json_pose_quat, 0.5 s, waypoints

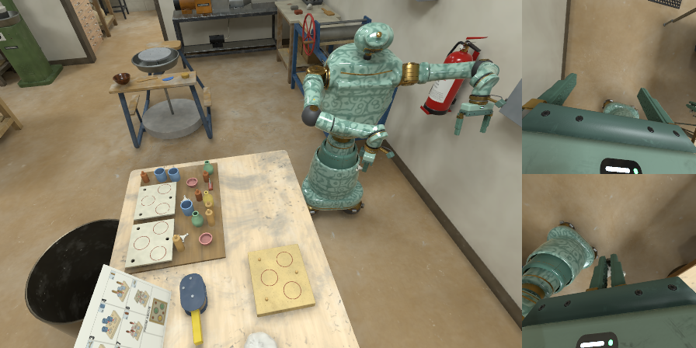R 485 -35 883, 0 0 -100, 89 -45 0, 8. L 481 376 1085, 35 3 -94, 10 -100 1, 110. Base. Camera 1419 -542 1828, -70 0 -72, 3 100 -3
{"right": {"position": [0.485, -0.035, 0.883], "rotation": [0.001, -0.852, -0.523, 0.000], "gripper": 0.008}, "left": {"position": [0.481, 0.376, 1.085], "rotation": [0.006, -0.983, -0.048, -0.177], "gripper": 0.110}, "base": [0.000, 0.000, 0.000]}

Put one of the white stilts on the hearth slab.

{"right": {"rotation": [0.004, -0.852, -0.524, 0.000], "gripper": 0.000}, "base": [0.058, 0.002, -0.074]}
